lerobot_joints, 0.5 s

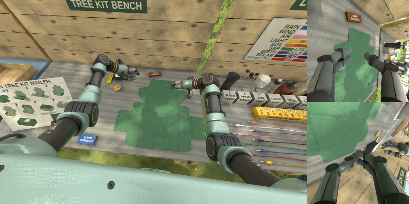R joints 30 -1 67 47 -75 -105, 653 -59 152, 33 72 -61, -34 69 63, 0, tips 0 -6 144, 12 2 146, -12 2 146. L joints 43 12 50 53 -75 86, 710 200 165, 37 -63 -68, 0 -73 68, 30, tips 0 24 145, 12 -23 147, -12 -23 147. Torso joints 800. Base. Head 7 56. Camera 125 9 749, 55 7 -83, 12 -99 0
{"right_j1.pos": 30.2, "right_j2.pos": -1.2, "right_j3.pos": 67.1, "right_j4.pos": 46.8, "right_j5.pos": -75.4, "right_j6.pos": -105.1, "right_grip.pos": 0, "right_thumb_x.pos": 0.0, "right_thumb_y.pos": -6.4, "right_thumb_z.pos": 144.2, "right_index_x.pos": 11.5, "right_index_y.pos": 2.2, "right_index_z.pos": 146.2, "right_middle_x.pos": -11.5, "right_middle_y.pos": 2.2, "right_middle_z.pos": 146.2, "left_j1.pos": 42.9, "left_j2.pos": 11.6, "left_j3.pos": 49.5, "left_j4.pos": 52.7, "left_j5.pos": -75.4, "left_j6.pos": 86.4, "left_grip.pos": 24, "left_thumb_x.pos": 0.0, "left_thumb_y.pos": 23.7, "left_thumb_z.pos": 145.3, "left_index_x.pos": 11.5, "left_index_y.pos": -23.2, "left_index_z.pos": 146.7, "left_middle_x.pos": -11.5, "left_middle_y.pos": -22.9, "left_middle_z.pos": 146.5, "t1.pos": 799.9, "forward.pos": 0.0, "left.pos": 0.0, "turn_left.pos": 0.0, "pan.pos": 6.9, "tilt.pos": 56.2}

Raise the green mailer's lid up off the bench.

{"right_j1.pos": 30.4, "right_j2.pos": -1.2, "right_j3.pos": 67.8, "right_j4.pos": 46.6, "right_j5.pos": -75.9, "right_j6.pos": -104.5, "right_grip.pos": 0, "right_thumb_x.pos": 0.0, "right_thumb_y.pos": -6.2, "right_thumb_z.pos": 144.1, "right_index_x.pos": 11.5, "right_index_y.pos": 1.5, "right_index_z.pos": 146.0, "right_middle_x.pos": -11.5, "right_middle_y.pos": 1.5, "right_middle_z.pos": 146.0, "left_j1.pos": 43.1, "left_j2.pos": 11.7, "left_j3.pos": 50.1, "left_j4.pos": 52.6, "left_j5.pos": -75.9, "left_j6.pos": 86.9, "left_grip.pos": 23, "left_thumb_x.pos": 0.0, "left_thumb_y.pos": 23.8, "left_thumb_z.pos": 145.2, "left_index_x.pos": 11.5, "left_index_y.pos": -23.3, "left_index_z.pos": 146.7, "left_middle_x.pos": -11.5, "left_middle_y.pos": -23.7, "left_middle_z.pos": 147.0, "t1.pos": 745.6, "forward.pos": 0.0, "left.pos": 0.0, "turn_left.pos": 0.0, "pan.pos": 6.8, "tilt.pos": 56.2}
